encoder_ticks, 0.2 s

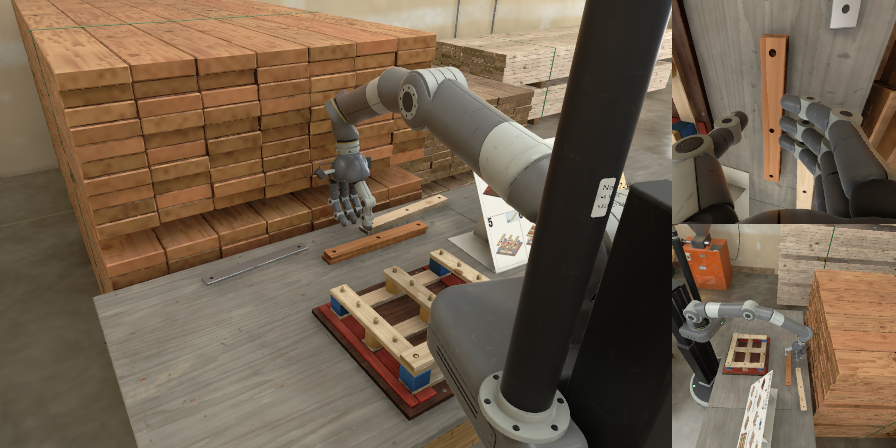R joints -10 71 0 42 -30 94 -36, 749 117 86, -20 -6 -98, 93 30 -21, 41, tips 0 -61 176, 30 4 174, 0 4 174, -30 4 174. Torso joints 855. Base. Camera -364 429 701, 85 -20 -48, -23 -97 0
1935,2860,2051,2527,1711,3116,1643,41,0,-61,176,30,4,174,0,4,174,-30,4,174,855,0,0,2048

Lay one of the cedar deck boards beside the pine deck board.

1936,2859,2054,2537,1717,3096,1651,41,0,-61,176,30,5,174,0,4,174,-30,4,174,855,0,0,2048
